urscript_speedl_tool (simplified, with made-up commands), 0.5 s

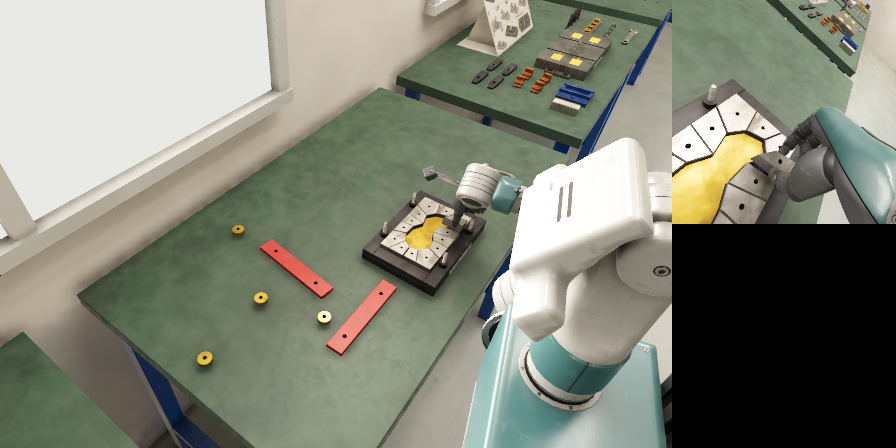R 315 780 843, -7 100 5, 43 -1 90, 8, tips 16 32 124, 15 64 125, 6 45 63, -10 43 56, -22 42 51. Base. Camera 1696, 2 69 72, 100 -2 0

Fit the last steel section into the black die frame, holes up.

speedl(in_tool([-0.001, -0.002, 0.024, 0.00, 0.00, 0.00]), a=5)
rq_move(255)
set_thumb([0.000, 0.000, 0.000])
set_index([0.000, 0.000, 0.000])
set_middle([0.000, 0.000, 0.000])
set_ring([0.000, 0.000, 0.000])
set_little([0.000, 0.000, 0.000])
set_base([0.000, 0.000, 0.000])
